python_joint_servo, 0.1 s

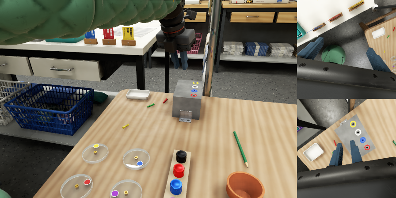R joints 88 59 -93 84 83 -67 8, 923 -511 160, 32 5 -95, 31 -95 6, 20. L joints 98 13 -85 76 96 -98 63, 865 -96 355, 0 0 -100, 0 -100 0, 110. Torso joints 588. Camera 444 -994 407, 51 71 -49, 81 -59 -3
right.servo_j([1.538, 1.038, -1.617, 1.465, 1.454, -1.171, 0.133])
right.gripper.move(0.020)
left.servo_j([1.710, 0.236, -1.483, 1.330, 1.668, -1.714, 1.108])
left.gripper.move(0.110)
torso.move(0.588)

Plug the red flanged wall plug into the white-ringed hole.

right.servo_j([1.553, 0.973, -1.642, 1.435, 1.474, -1.318, 0.143])
left.servo_j([1.711, 0.237, -1.482, 1.333, 1.668, -1.714, 1.109])
